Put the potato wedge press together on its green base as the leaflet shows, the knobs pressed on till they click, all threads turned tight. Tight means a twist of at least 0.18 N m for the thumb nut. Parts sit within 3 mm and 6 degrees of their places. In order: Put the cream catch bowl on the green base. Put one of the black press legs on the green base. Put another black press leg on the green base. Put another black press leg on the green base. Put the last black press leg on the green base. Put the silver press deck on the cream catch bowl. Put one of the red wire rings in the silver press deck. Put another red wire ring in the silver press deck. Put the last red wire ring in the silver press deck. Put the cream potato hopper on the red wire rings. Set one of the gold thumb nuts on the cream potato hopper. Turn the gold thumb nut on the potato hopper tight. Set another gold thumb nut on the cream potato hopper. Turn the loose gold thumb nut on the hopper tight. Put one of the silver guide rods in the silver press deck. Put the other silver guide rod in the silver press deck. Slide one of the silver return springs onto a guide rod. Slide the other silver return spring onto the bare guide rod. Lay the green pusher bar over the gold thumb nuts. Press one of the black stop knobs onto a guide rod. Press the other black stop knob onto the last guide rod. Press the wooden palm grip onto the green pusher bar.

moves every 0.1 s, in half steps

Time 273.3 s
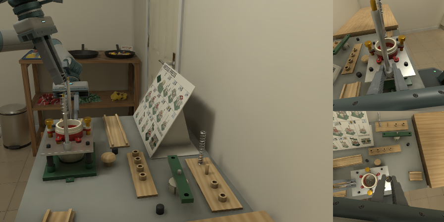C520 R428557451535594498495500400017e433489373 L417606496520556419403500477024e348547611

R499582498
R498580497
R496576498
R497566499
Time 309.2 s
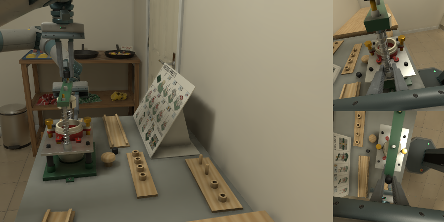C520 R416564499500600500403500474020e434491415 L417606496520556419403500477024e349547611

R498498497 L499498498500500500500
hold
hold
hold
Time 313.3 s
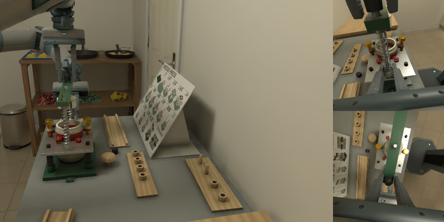C520 R416568499500600500404500473034e435494416 L417606496519556419403500477024e349547611

R507424495499504498500
R522416492497506499500
R555458489494508499500
R586518484492510498500e513522498
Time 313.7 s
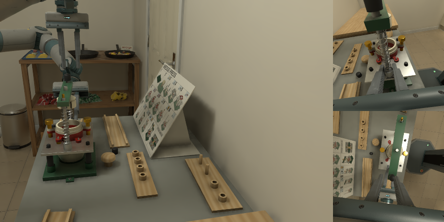C520 R423557498500600498403500476034e433489414 L417606496520556419403500477024e349547611

R600576482492512498500e527548503
R595604483492514498503
R582618485491514497500
R574624483491514497500
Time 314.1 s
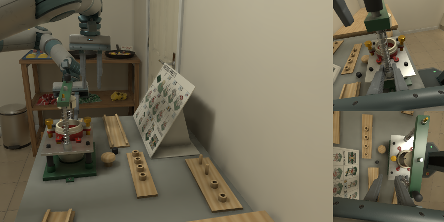C520 R440576495500600491401499485037e438499415 L417606496519556419403500477024e349547611

R566628486491514497500
R561632487493514497500
R557634487493512497500
R551634486493512497503e517582527
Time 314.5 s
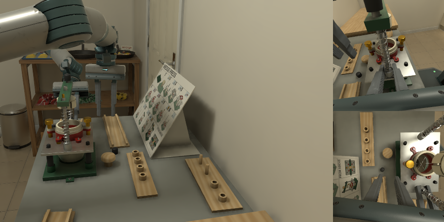C520 R450597493500599487400499492037e443513418 L417606496519556419403500477024e349547611

R541634489493512497500
R532628493493510497500
R520606494496506498500
R511578495
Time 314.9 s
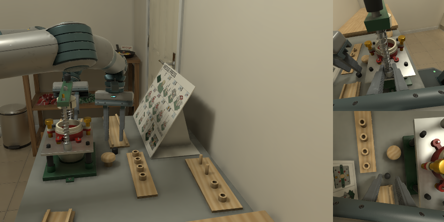C520 R457622492499598482400499499040e444527423 L417606496519556419403500477024e349547611

R502544496
R499518498
hold
hold
R501510497
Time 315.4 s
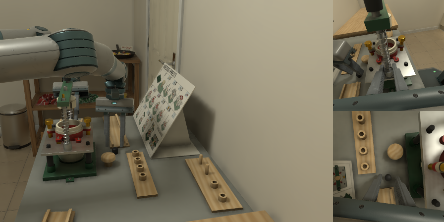C520 R457626492500598482400500499040e445531424 L417606496519556419403500477024e349547611

R501522497
R501530497500502500500
R499528498
R499518498
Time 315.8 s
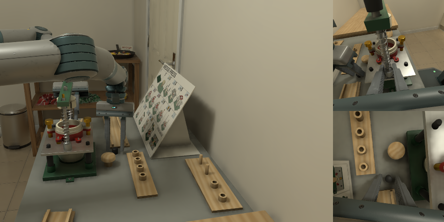C520 R457631492500598482400500500040e445534424 L417606496519556419403500477024e349547611

R499508498
hold
R499498498502500499470
hold
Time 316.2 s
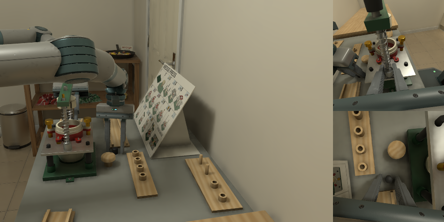C520 R457632492500598482400500500038e445535424 L417606496519556419403500477024e349547611

hold
hold
hold
hold
R498470497
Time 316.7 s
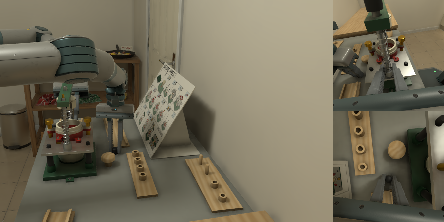C520 R457632492500599483400500500020e445535424 L417606496519556419403500477024e349547611

R497438495
R492398488
R484374477e495418475
R476358465
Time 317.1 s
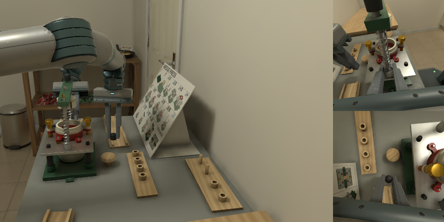C520 R456617490501599483400501500020e445525420 L417606496519556419403500477024e349547611

R468354454
R460358445
R454364437
R448370429
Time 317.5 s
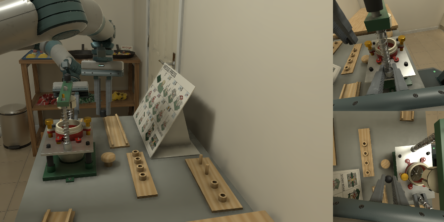C520 R449588480501599484400501500020e442507409 L417606496519555419403500477024e348547611

R443376420e477420424
R440384413e472424417
R435390406
R430402402
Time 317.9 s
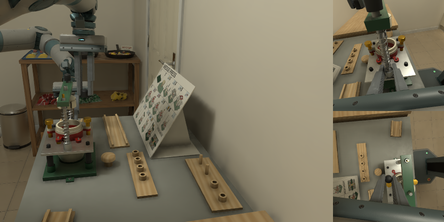C520 R438568465501599484400501500020e437493393 L417606496519555419403500477024e348547611

R430418402
R443458420
R460494442
R478512469
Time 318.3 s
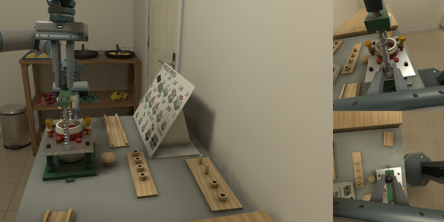C520 R429561452501599483400501500020e433487379 L417606496519555419403500477024e348547611

R491508487498498501500
hold
hold
hold
R497502499
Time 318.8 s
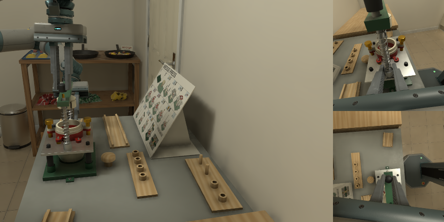C520 R428562451500598482400500499020e433487378 L417606496519556419403500477024e348547611

R497506499
R497508499
R499510498
R499512498
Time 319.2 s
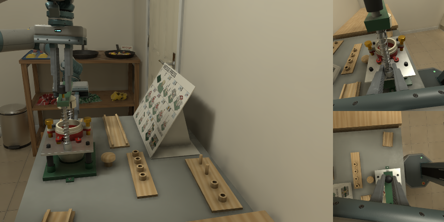C520 R428563451500598482400500499020e433488379 L417606496519556419403500477024e348547611

R498512497
R498512497e503504501
R498510497e501502502
R499506498
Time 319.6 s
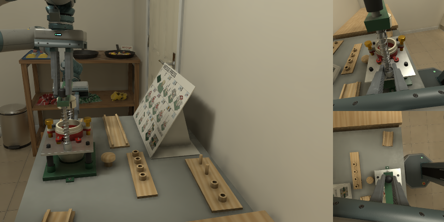C520 R428566451500598482400500499020e434489379 L417606496519556419403500477024e348547611

R499502498
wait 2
R498504497
R498508497
R498512497
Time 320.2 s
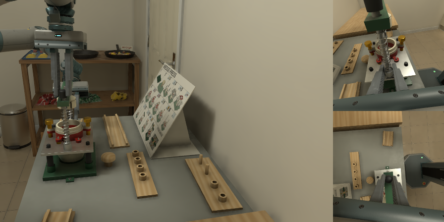C520 R428566451501598483400500499020e434489379 L417606496519556419403500477024e349547611

R498518497
R498520497
R499522496
hold
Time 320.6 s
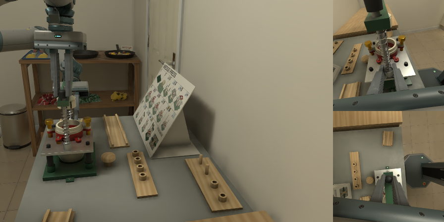C520 R428567451501598482400501499021e434489379 L417606496520556419403500477024e349547611

R499522496501502502500
hold
R499518496
hold
hold
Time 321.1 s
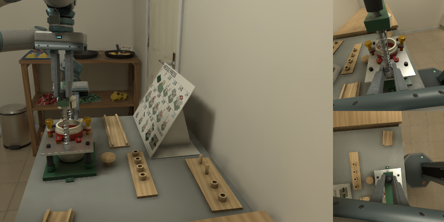C520 R428567451500598483400500500020e434489379 L417606496520556419403500477024e349547611

R499522496
R498524494500498500500
R498522494
R498516494500500500513
